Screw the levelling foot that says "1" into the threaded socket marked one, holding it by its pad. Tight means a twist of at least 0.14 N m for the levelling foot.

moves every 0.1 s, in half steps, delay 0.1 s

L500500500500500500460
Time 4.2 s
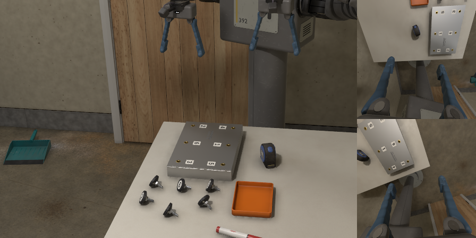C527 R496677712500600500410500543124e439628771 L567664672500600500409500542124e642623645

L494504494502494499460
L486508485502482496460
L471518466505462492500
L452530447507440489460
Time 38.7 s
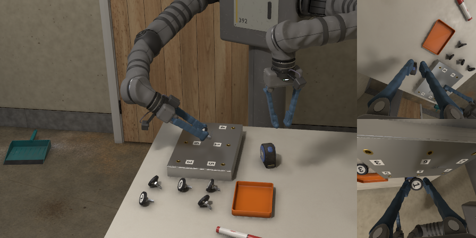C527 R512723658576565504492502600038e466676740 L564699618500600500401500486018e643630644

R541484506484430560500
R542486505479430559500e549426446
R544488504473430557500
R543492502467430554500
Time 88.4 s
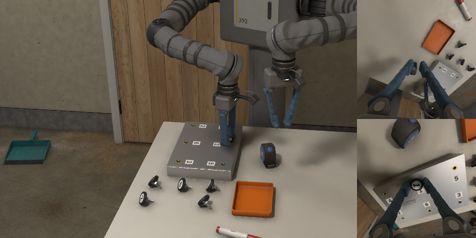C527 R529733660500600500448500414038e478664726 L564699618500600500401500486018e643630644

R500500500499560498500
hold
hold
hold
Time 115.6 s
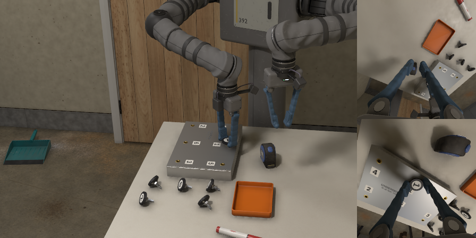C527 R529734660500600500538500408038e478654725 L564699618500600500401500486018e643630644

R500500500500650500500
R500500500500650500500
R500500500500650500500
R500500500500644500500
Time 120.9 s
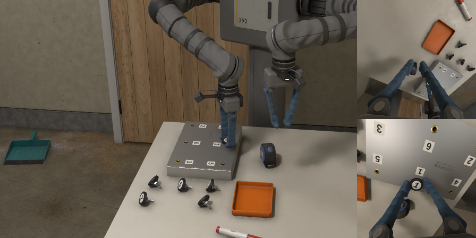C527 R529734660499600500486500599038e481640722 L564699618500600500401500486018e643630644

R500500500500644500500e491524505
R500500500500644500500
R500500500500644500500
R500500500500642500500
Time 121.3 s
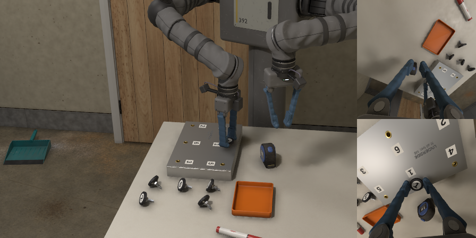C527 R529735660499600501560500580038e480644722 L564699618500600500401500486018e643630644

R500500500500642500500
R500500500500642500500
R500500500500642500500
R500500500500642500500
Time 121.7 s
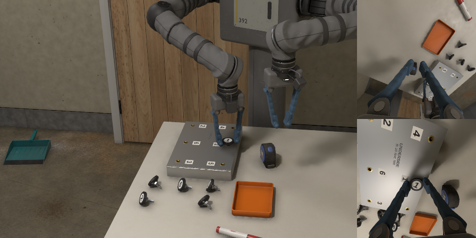C527 R529735660500600501599500514038e479647723 L564699618500600500401500486018e643630644

R500500500500642500500
R500500500500644500500e492534507
R500500500500642500500
R500500500500630500500
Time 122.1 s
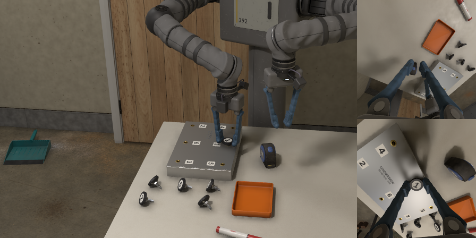C527 R529735660501600500580500440038e478651724 L564699618500600500401500486018e643630644

R500500500500616500500
R500500500500592500500
R500500500500570500500
R500500500500544500500
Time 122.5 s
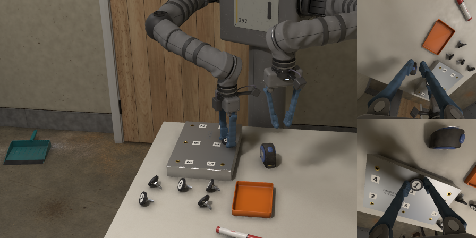C527 R529735660500600500526500403038e478656725 L564699618500600500401500486018e643630644

hold
hold
hold
hold
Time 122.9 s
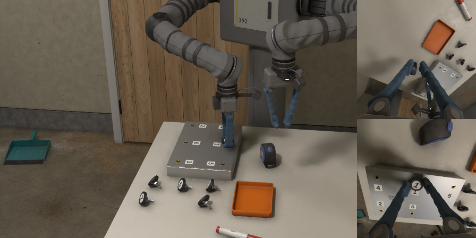C527 R529735660500600500507500400038e477657725 L564699618500600500401500486018e643630644

hold
R500500500500512500500
R500500500500524500500
R500500500500534500500
R500500500500536500500
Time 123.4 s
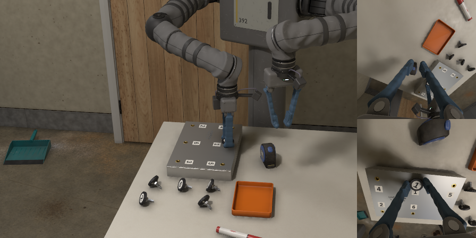C527 R529735660500600500502500400038e477657725 L564699618500600500401500486018e643630644

R500500500500538500500
R500500500500536500500
R500500500500534500500
R500500500500528500500
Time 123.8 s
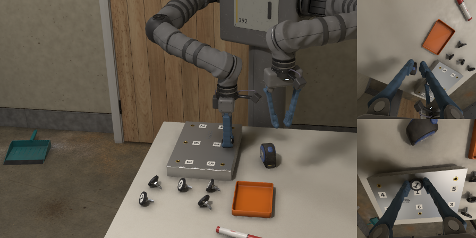C527 R529735660500600499482500402038e477659725 L564699618500600500401500486018e643630644

R500500500500520500500
hold
hold
hold
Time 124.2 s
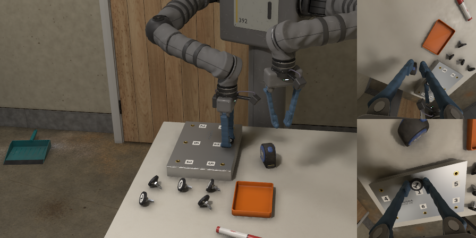C527 R529735660500600499470500405038e477659725 L564699618500600500401500486018e643630644

hold
R500500500500512500500
R500500500500524500500
R500500500500532500500
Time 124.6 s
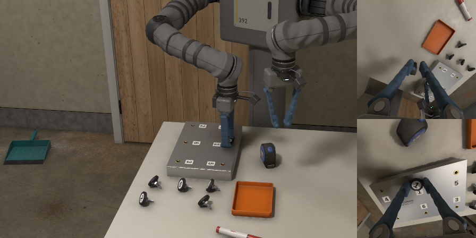C527 R529735660500600499466500406038e478660725 L564699618500600500401500486018e643630644

R500500500500536500500
R500500500500538500500
R500500500500538500500
R500500500500534500500
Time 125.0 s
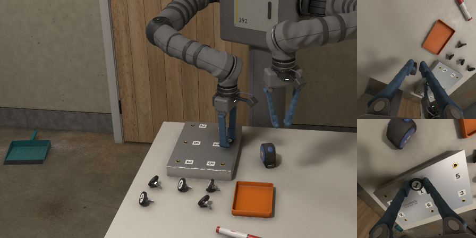C527 R529735660500600499448500414038e478661726 L564699618500600500401500486018e643630644

R500500500500528500500
R500500500500518500500
R500500500500510500500
hold
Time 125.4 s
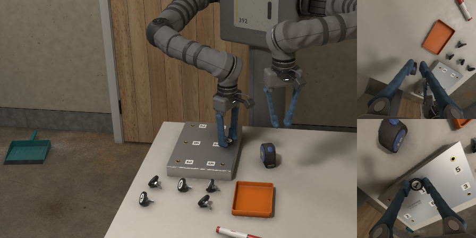C527 R529735660500600499437500423038e478662726 L564699618500600500401500486018e643630644

hold
hold
R500500500500490500511
R500500500500476500500
R500500500500440500500
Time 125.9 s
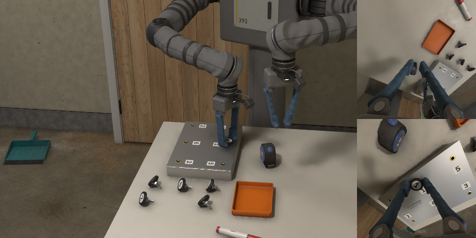C527 R529735660500600499436500423038e478662726 L564699618500600500401500486018e643630644

R500500500500404500500
R500500500500378500500
R500500500500366500500
R500500500500362500500
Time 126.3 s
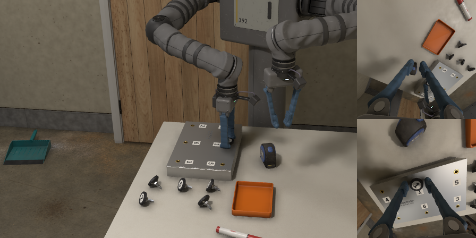C527 R529735660500600499474500403049e478659725 L564699618500600500401500486018e643630644

R500500500500362500500
R500500500500360500500
R500500500502360499500
R500500500502360499500e504478495
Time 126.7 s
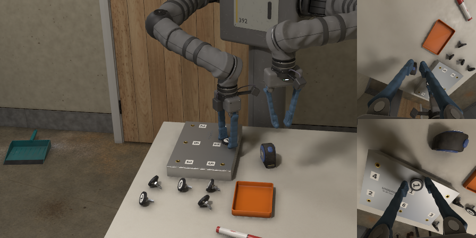C527 R529735660500600500548500412049e478653724 L564699618500600500401500486018e643630644

R500500500502360499500
R500498500499360498500
R500500500499360498500
R500500500499360498500
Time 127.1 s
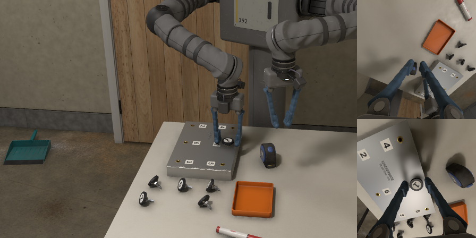C527 R529735660500600501596500471049e479649723 L564699618500600500401500486018e643630644

R500500500500368500500
R500500500500402500500
hold
hold
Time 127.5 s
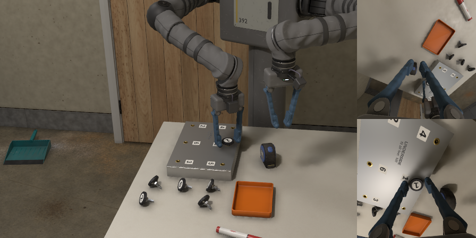C527 R529735660500600501591500541049e480646723 L564699618500600500401500486018e643630644

hold
hold
hold
R500500500500510500482
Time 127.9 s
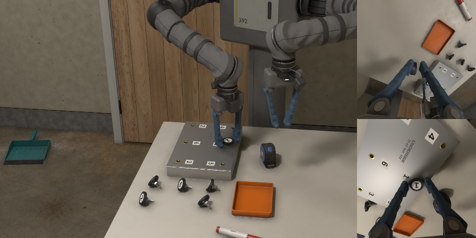C527 R529735660500600501587500550049e480645723 L564699618500600500401500486018e643630644

R500500500500522500500
R500500500500542500500
R500500500500558500500
R500500500500570500500
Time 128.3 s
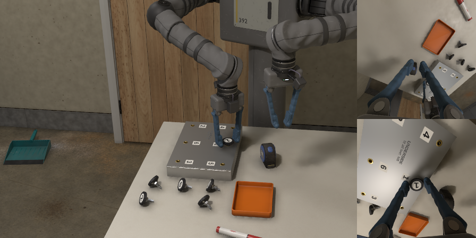C527 R529735660500600501593500537039e480646723 L564699618500600500401500486018e643630644

R500500500500574500500
R500500500500576500500
R500500500500578500500
R500500500500578500490
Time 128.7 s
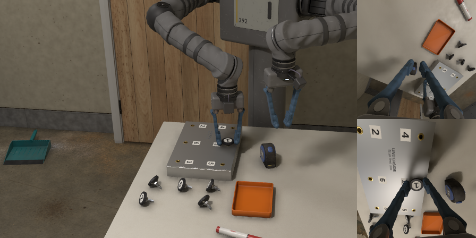C527 R529735660500600501600500498038e479647723 L564699618500600500401500486018e643630644

R500500500500578500500
R500500500500578500500e496520505
R500500500500578500500e496522505
R500500500500578500500
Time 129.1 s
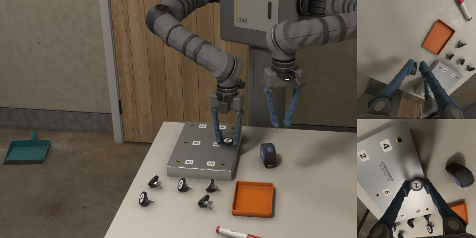C527 R529735660501600500590500456038e478650724 L564699618500600500401500486018e643630644

R500500500500578500500
R500500500500578500500
R500500500500578500500
R500500500500578500500
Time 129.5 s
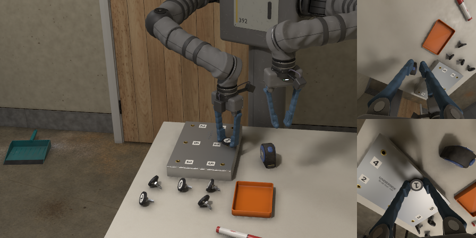C527 R529735660501600500563500422038e478653724 L564699618500600500401500486018e643630644

R500500500500578500500
R500500500500578500500
R500500500500578500500
R500500500500578500500
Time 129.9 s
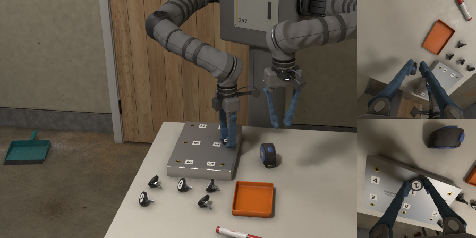C527 R529735660501600500525499403038e478655725 L564699618500600500401500486018e643630644

R500500500500578500500
R500500500500578500500
R500500500500496500500
hold
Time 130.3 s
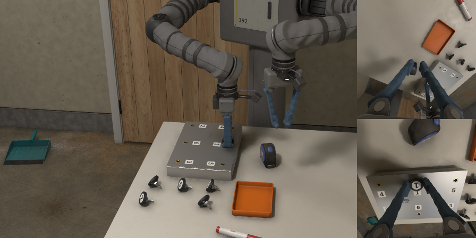C527 R529735660500600499484499401038e477658725 L564699618500600500401500486018e643630644

hold
R500500500500484500500
hold
hold
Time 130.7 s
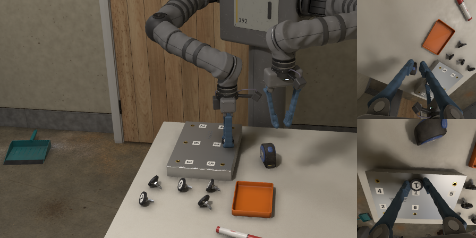C527 R529735660501600499499499400038e477657725 L564699618500600500401500486018e643630644

R500500500500508500500
R500498500500520500500
R500498500500530500500
R500498500500536500500
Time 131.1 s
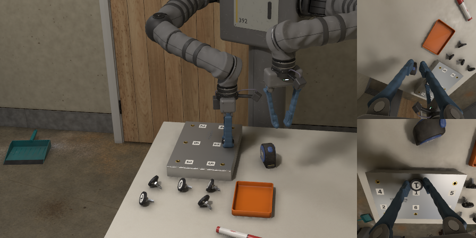C527 R529735660501600499495499400038e477657725 L564699618500600500401500486018e643630644

R500498500500538500500
R500498500500540500500
R500498500500536500500
R500498500500532500500
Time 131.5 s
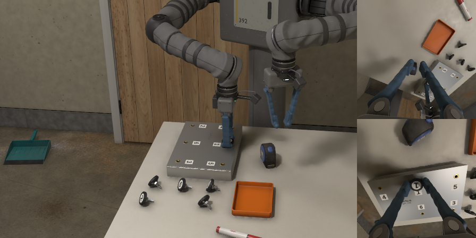C527 R529735660500600499475499403038e477658725 L564699618500600500401500486018e643630644

R498498501500526500500
R500500500500496500500
hold
R500500500500488500500
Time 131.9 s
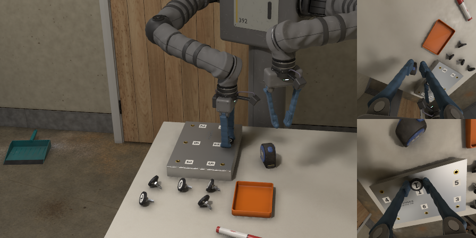C527 R529735660500600499468499405038e477659725 L564699618500600500401500486018e643630644

hold
hold
R500500500500508500500
R500498500500520500500
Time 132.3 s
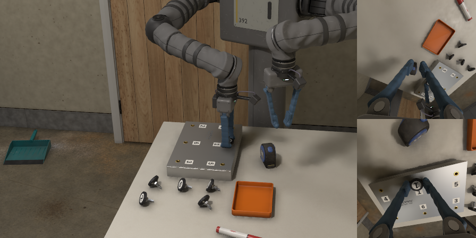C527 R529735660500600499470499404038e477659725 L564699618500600500401500486018e643630644

R500498500500532500500
R500498500500538500500
R500498500500542500500
R500500500500540500500
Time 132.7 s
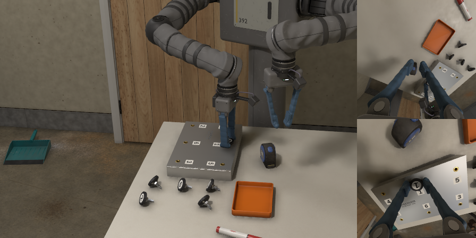C527 R529735660500600499457499410039e477660726 L564699618500600500401500486018e643630644

R500500500500532500500
R500500500500524500500
R500500500500518500500
R500500500500496500500
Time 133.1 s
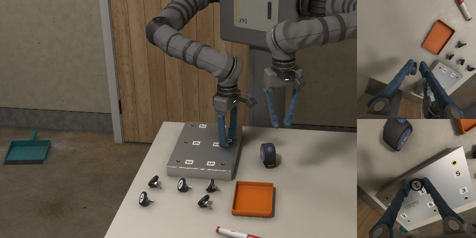C527 R529735660500600499445499417038e477661726 L564699618500600500401500486018e643630644

hold
hold
hold
hold
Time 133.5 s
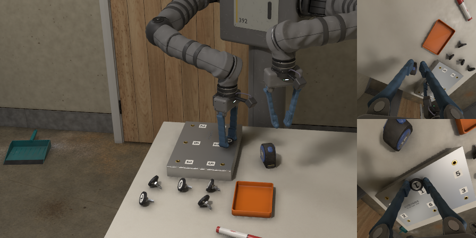C527 R529735660500600499445499417038e477661726 L564699618500600500401500486018e643630644

R500500500500508500500
R500500500500522500500
R500500500500532500500
R500500500500538500500
